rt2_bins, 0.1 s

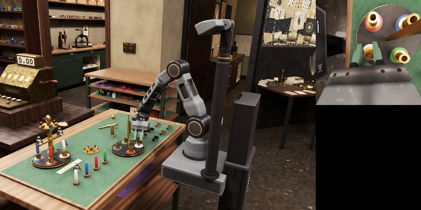R 390 61 74, -16 59 -79, 97 25 0, 23. Base. Camera -301 1276 731, 41 -86 -30, -90 -44 4

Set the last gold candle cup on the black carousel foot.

0 128 128 127 128 128 128 255 128 128 128
